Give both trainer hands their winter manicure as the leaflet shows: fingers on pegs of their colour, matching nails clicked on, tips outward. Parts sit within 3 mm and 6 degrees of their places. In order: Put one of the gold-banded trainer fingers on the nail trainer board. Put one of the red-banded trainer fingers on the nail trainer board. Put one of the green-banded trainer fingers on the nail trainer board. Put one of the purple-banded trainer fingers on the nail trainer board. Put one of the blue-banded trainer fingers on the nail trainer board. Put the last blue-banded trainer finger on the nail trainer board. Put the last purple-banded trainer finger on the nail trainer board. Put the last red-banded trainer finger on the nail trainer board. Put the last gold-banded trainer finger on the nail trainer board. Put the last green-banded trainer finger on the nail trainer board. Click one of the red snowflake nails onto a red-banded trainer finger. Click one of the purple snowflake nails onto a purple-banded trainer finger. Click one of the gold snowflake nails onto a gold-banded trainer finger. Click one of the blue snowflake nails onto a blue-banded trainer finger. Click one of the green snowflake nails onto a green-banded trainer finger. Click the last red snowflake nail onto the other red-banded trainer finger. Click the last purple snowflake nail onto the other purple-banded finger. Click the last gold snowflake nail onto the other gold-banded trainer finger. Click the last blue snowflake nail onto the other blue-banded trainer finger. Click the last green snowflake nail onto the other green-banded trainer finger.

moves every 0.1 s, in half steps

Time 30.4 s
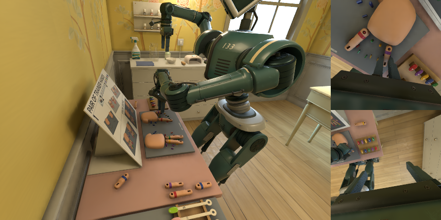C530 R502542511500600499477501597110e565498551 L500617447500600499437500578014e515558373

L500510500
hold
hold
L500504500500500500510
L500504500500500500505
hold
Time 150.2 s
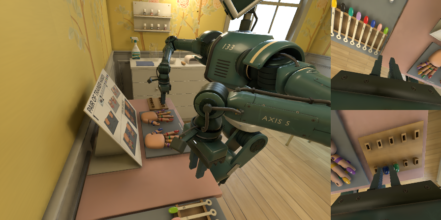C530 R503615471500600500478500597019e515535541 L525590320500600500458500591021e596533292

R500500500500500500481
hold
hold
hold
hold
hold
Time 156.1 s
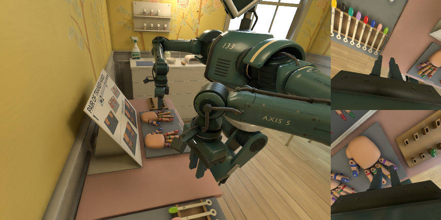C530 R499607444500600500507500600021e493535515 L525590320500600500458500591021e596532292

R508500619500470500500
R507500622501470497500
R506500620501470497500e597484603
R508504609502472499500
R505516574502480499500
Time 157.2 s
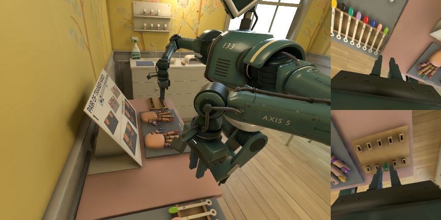C530 R501611478500600500478500598021e522533547 L525590320500600500458500591021e596532292

R498514501
R500516500
R499514498
R499510498
R500506500
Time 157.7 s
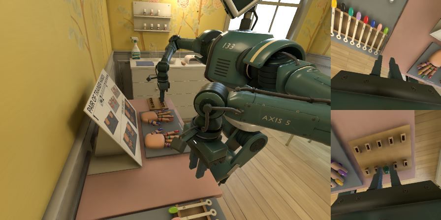C530 R501615478500600500479500598021e521534546 L525590320500600500458500591021e596532292

hold
hold
R500500500500500500479
hold
hold
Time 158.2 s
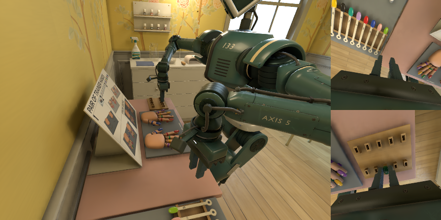C530 R501615478500600500479500598015e521534546 L525590320500600500458500591021e596532292

hold
hold
hold
R500490500
R501476497
R504464480
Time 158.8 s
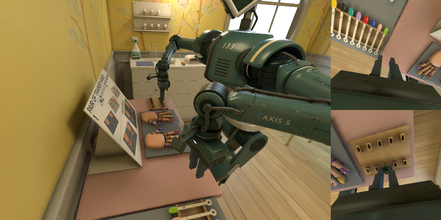C530 R501612477500600500479500598014e521533546 L525590320500600500458500591021e596532292

R510462458
R520474427
R527492400e406502418
R532500387500498500500e398508397
R531502385e407508382
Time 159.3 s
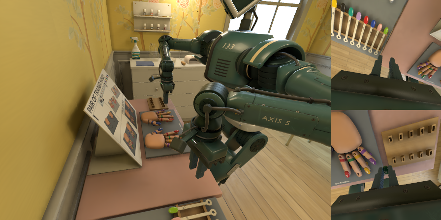C530 R508607454500600501478499597014e503533530 L525590320500600500458500591021e596532292

R533502388498500501500
R531502394498500501500
R524500417
R515500447
R506500475
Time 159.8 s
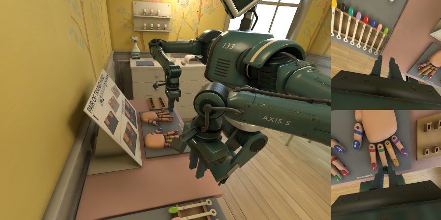C530 R514608433500600501478499597014e489537503 L525590320500600500458500591021e596532292

R501500493
hold
hold
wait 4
R508510503
R516520506500498500500
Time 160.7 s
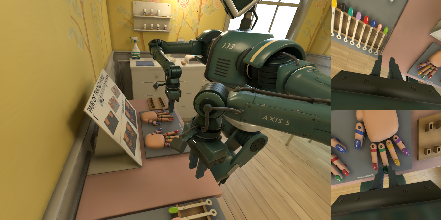C530 R514608433500600500478500597014e489538502 L525590320500600500458500591021e596532292

R515524504
R505522502
R500518500
R500516500
R501518502
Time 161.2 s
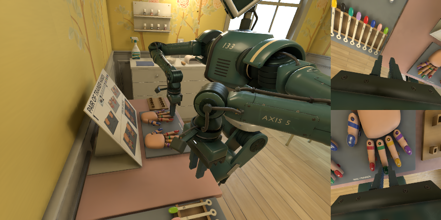C530 R516613433500600500477500597014e489541502 L525590320500600500458500591021e596532292

R501518502
R500512500
R500508500
R500498500
R500488500
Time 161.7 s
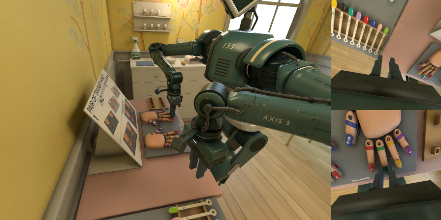C530 R517615433500600500477500597014e489542502 L525590320500600500458500591021e596532292

R500486500e498488501
Re498490501
hold
hold
R500508500
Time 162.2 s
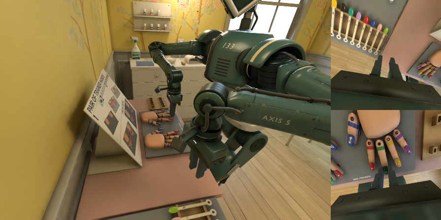C530 R516613433500600500477500597014e489541502 L525589320500600500458500591021e596532292

R500512500
R500508500
R500502500500500500510
R500500500500500500506
hold
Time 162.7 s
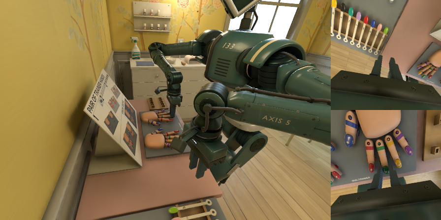C530 R516615433500600500477500597019e489542501 L525590320500600500458500591021e596532292

hold
R500498500
R500480500
R495458498
R482434495
R467416491500500500525
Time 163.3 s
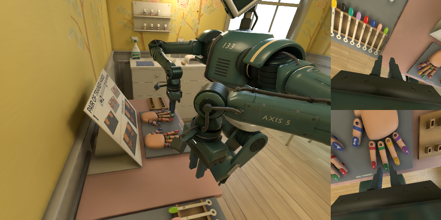C530 R515607433500600500477500597020e489537502 L525590320500600500458500591021e596532292

R453404488e501438513 Le499500498
R446404487e502438510
R444406488e504444509
R446414487499500498500
R458434490
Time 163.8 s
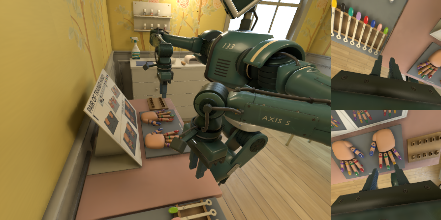C530 R501582430500600500477500597045e489522505 L525590320500600500458500591021e596532292

R473456495
R488478497
hold
hold
hold
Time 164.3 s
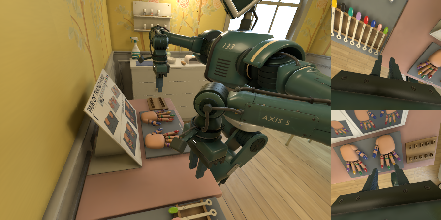C530 R497576429500600500477500597045e490520505 L525590320500600500458500591021e596532292

hold
hold
hold
hold
hold
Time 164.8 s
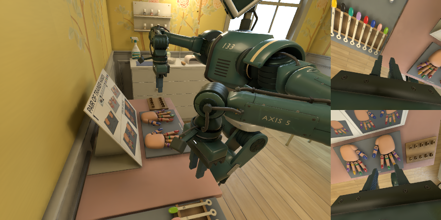C530 R498576429500600500477500597045e490520504 L525590320500600500458500591021e596532292

done
